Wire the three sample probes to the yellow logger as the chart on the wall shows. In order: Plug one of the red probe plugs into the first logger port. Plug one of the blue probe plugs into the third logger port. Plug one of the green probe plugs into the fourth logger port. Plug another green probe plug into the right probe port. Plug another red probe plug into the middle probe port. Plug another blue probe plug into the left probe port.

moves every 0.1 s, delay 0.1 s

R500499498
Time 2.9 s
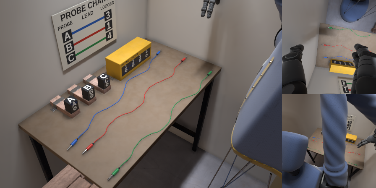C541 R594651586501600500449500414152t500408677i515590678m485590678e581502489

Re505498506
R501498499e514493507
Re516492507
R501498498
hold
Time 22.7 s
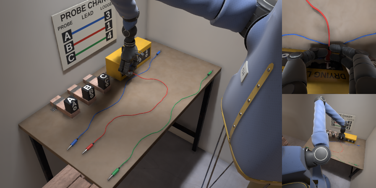C541 R489738563500600499444500417004t500485658i515510659m485513660e471572489

hold
Rt500512493i500491495m500489494
R502497499t500504497i500499498m500497497
Rt500494500i500509500m500506499
Rt500491501i500512501m500509500
Rt500490501i500512501m500509500
R501498499t500495501i500506501
R501498499m500502500
R501496498
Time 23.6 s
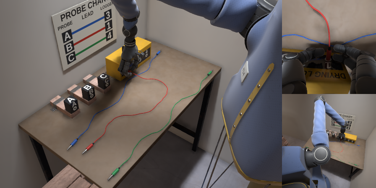C541 R489737563500600499444500417025t500476659i515523660m485522660e471572489

R504488496
R511478495500502500500
R525468499500508500500
R540462504500516500500
R553463510500523500500
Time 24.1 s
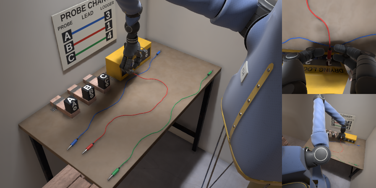C541 R494730562500600500440500420025t500476659i515523660m485523660e473565487

R559468514500528499500e519472533
R560473520500531499500
R560476527500533499500
R557483536499534499500
R551490544499534500500
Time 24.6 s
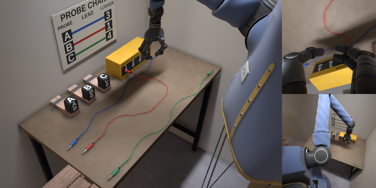C541 R524713571500600500408500461025t500476659i515523660m485523660e484549504

R541500552500534500500
R530510557500533499500e527511560
R515520559500532499500e525519557
R501528558501529499500e522526551
R489534554501526499500
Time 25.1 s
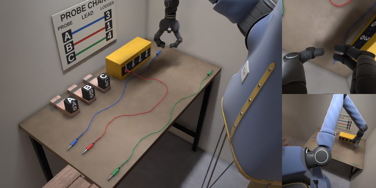C541 R543716599500600499402500521025t500476659i515523660m485523660e499551536

R482535549501521500500
R480531540502512500500
R482524530502504501500
R485517520
R490511512
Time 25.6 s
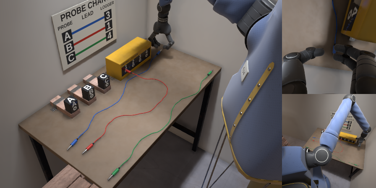C541 R536734623501600499414501551025t500476659i515523660m485523660e507565553

R495504505
hold
hold
hold
hold
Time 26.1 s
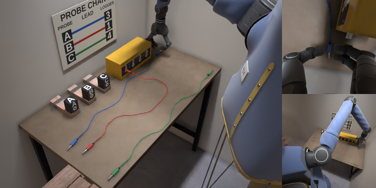C541 R533737627500600500413500550025t500476659i515523660m485523660e507568555

R499508500
R498518502
R499523502500499500500
R500522501t500505500i500496500m500496500
R501516500t500506500i500495500m500495500
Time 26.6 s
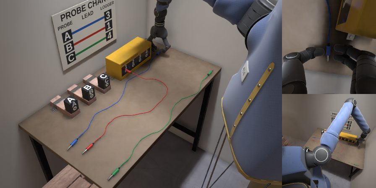C541 R532744628500600500413500550025t500476659i515523660m485523660e507573558

R501509498t500506500i500495500m500495500
R500503498t500504500i500495500m500495500
Ri500495500m500495500
Rt500502500i500495500m500495500
Rt500499500i500495500m500495500
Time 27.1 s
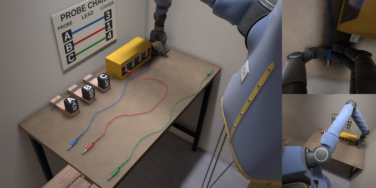C541 R532749628500600500413500549011t500483659i515516660m485516660e507577559

Rt500498500i500495500m500501500
Rt500502499i500498499m500498499
Rt500508496i500496497m500495497
Rt500513493i500493495m500490495
Rt500514492i500489494m500488494
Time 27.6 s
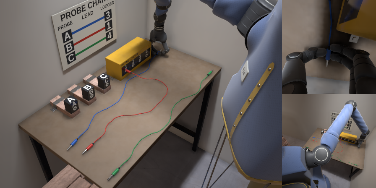C541 R532749628500600500413500549007t500483658i515512660m485514660e507577559

Rt500513493
R501497499
R501487499
R502474498500498500500
R504457492500488500500
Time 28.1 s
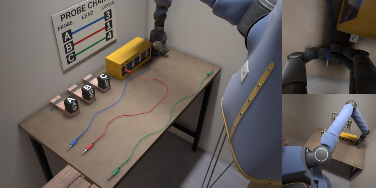C541 R532748628500600500413500549005t500485657i515511659m485513659e507576559

R505446485500477500500
R505442477500468500500
R505446470500463499500
R500460460499461499500
R494478451499461500500
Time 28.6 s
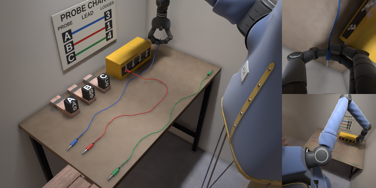C541 R534722619500600501400500508005t500485657i515511659m485513659e499561543

R488499449499461500500
R483515450499461500500
R480529453499462499500
R480536458500464500500
R483536465500471500500
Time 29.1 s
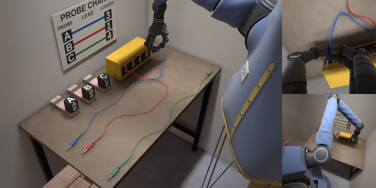C541 R526723594500600500419500441005t500485657i515511659m485513659e483566521

R486531473500480500500
R490522481500489501500
R494514488500495501500
R498505494
hold
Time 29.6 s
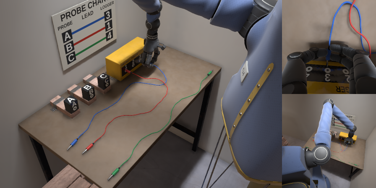C541 R519738582500600500443500418005t500485657i515511659m485513659e475580511

R501498499
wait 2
R500498500
R498498501
R497498502
R497497502
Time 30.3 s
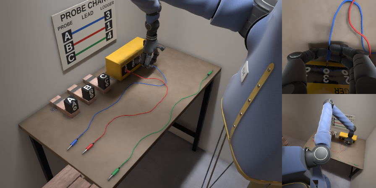C541 R518739582500600500443500418005t500485657i515511659m485513659e475580511

R498497502500499500500
R498498502
R497498502
R497498502
R497498502
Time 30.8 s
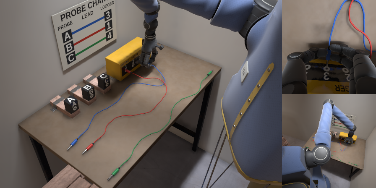C541 R516738583500600500444500417005t500485657i515511659m485513659e475580511

R497498502
R496498502
R496498503
R496498503
R497498502
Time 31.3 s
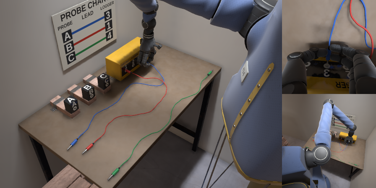C541 R514738585500600500444500417005t500485657i515511659m485513659e475580511

R496498502
R496498503
R496498503
R495498503
R495498503
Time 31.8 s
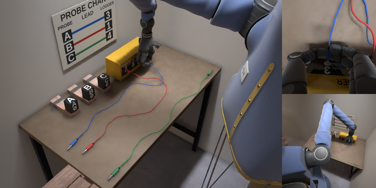C541 R512738587500600500444500417005t500485657i515511659m485513660e475580511

R496498503
R495498504
R494498504
R492498505
R492498505
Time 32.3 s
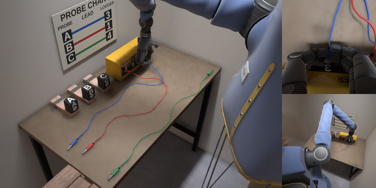C541 R510738588500600500444500417005t500485657i515511659m485513660e476580512

R493498505
R494498504
R494498504
hold
hold
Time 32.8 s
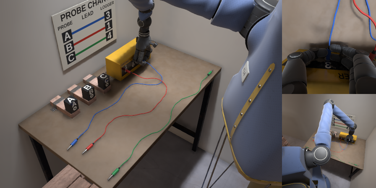C541 R508738589500600500444500417005t500485657i515511659m485513660e476581512

hold
R499498501
R502498498
R502498498
R502498498
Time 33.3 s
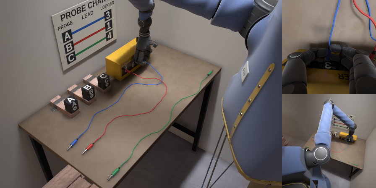C541 R509738589500600500444500417005t500485657i515511659m485513660e476581512

hold
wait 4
R502497498t500511494i500491495m500489495
Rt500503498i500499498m500497498
Rt500494501i500508500m500506500
Rt500491502i500511501m500509500
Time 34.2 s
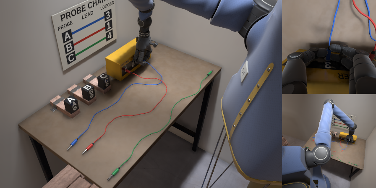C541 R509738589500600500444500417005t500485658i515512659m485513660e476580512

Rt500490502i500511501m500510500
R501498499t500495500i500506501m500506500
R500497500m500502500
R501495499
R505488497
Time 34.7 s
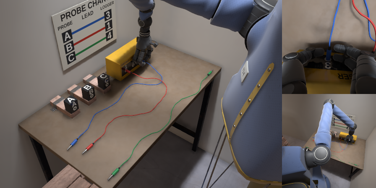C541 R509738589500600500444500417025t500475659i515523660m485523660e476580512

R511481494500502500500
R529478491500510500500
R548480489500519500500e513481519
R562488489499527500500e516486530
R568497489499532500500e518494537
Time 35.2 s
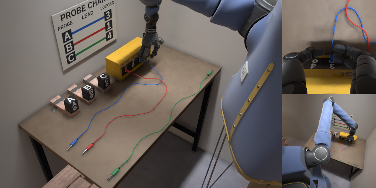C541 R520730586500600500433500426025t500476658i515523660m485523660e478572513

R570503490499536500500
R568504490500538499500
R567504490500539499500
R567505489499539499500
R568506490499538500500
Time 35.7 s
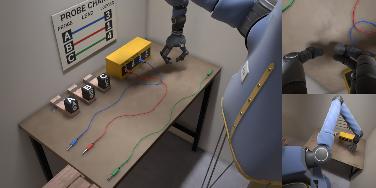C541 R556730581500600500402500482025t500475658i515523660m485523660e490570534

R569508491500537500500
R568509490499534499500
R564508490499530499500
R555507492500524499500
R544506493500517500500
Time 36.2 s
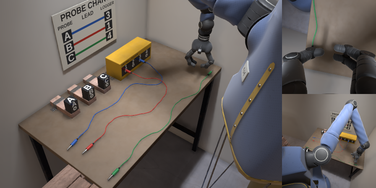C541 R591735575500600500411500546025t500475658i515523660m485523660e510577562

R531504494500509500500
R521501496500504500500
R511500498
hold
hold
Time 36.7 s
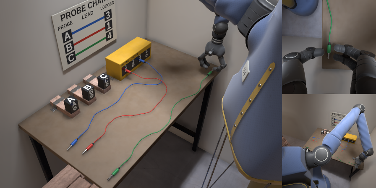C541 R606737573499600500420500561025t500475658i515523660m485523660e523582574

hold
hold
R500508500
R499517501500500499500
R500522502
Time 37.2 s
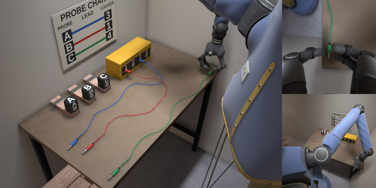C541 R606739573500600500420500560025t500475658i515523660m485523660e523583574

R500521501t500505500i500496500m500496500
R500515499501501500500t500506500i500495500m500495500
R501509499i500495500
R501503499t500503500i500495500m500495500
Rt500502500i500495500m500496500
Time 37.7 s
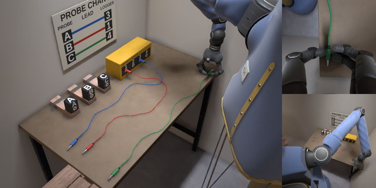C541 R606748574501600500421500561015t500481658i515519660m485519660e525588576

Rm500496500
Rt500503501i500496501m500496501
Rt500498501i500496501m500501501
Ri500499501
Rt500504498i500497498m500497498
